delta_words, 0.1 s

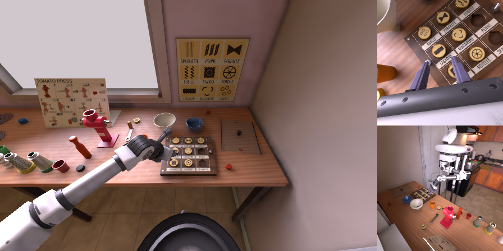R -91 525 381, 27 81 52, 89 0 -46, 47. Base. Head 0 43. Camera 606, 0 68 73, 100 0 0

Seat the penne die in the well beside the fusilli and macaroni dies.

R left 36 up 21 away 49 tipaway 1 ccw 14 open 9 E499499
